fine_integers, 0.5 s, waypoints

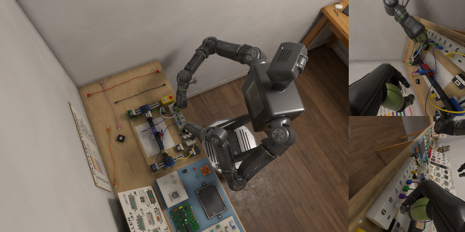R 484 -119 78, 57 10 -81, -26 96 -6, 0, tips 15 40 125, 17 53 126, 6 44 72, -10 40 64, -22 39 58. L 486 110 236, 64 17 -75, -26 96 0, 7, tips 15 -31 124, 15 -63 125, 6 -43 74, -10 -40 66, -21 -39 60. Base. Camera 627 468 1424, -9 -37 -92, -99 17 3
48369,-11887,7789,-3513,24943,289,0,1529,3988,12545,1694,5314,12612,632,4397,7208,-970,3998,6402,-2157,3934,5815,48579,11025,23563,-3244,23979,1196,742,1512,-3081,12387,1517,-6314,12528,621,-4332,7408,-957,-4029,6584,-2140,-3929,5959,0,0,0

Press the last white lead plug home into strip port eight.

48351,-11904,7714,-3518,24951,283,0,1564,4875,12234,1830,4372,12264,632,4399,6743,-964,4090,6023,-2095,4046,5450,48573,11028,23567,-3244,23981,1195,781,1523,-3093,12391,1486,-6287,12518,608,-4340,7427,-961,-3948,6526,-2124,-3939,5961,6,-8,1
